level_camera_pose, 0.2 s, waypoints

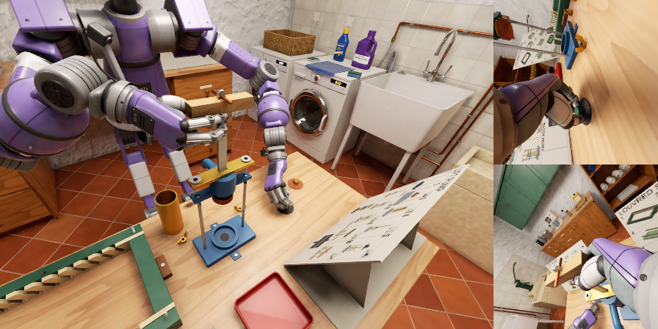R -39 182 350, 81 22 54, 49 24 -84, 0, tips 12 39 123, 23 51 125, 6 55 125, -10 43 55. L 154 549 484, 55 74 -38, 57 0 82, 14, tips 15 -32 124, 22 -63 126, 4 -58 125, -12 -54 121. Base. Camera 572, 3 63 78, 100 -5 0
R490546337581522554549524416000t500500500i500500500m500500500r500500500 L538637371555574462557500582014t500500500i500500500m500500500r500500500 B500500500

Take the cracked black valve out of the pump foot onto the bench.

R490545337581522554549525416000t519540474i495480489m499475482 L538637371555574462557500582000t500495499i500503499m500501500
